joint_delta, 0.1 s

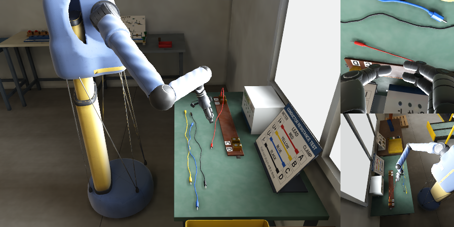R joints 36 57 -58 115 -75 -50 51, 640 -377 99, 33 -12 -94, 18 98 -6, 25, tips 0 -25 159, 15 23 160, -15 23 160. Torso joints 927. Base. Camera 100 -1806 1066, 16 84 -52, 98 -21 -3

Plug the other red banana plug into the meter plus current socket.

R532510466483490540658501t500500500i500500500m500500500 B500500500
